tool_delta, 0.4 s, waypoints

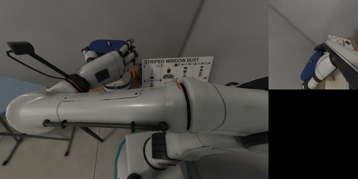R -102 168 370, -13 5 99, 99 -5 13, 136, tips 21 -19 171, 31 159 173, 6 154 177, -21 176 162, -47 155 141. Base. Camera 538, 0 76 65, 100 0 0

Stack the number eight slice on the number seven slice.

R497500500500491493499t499512503i500500500m500484502r500505498l499505496 B500500500
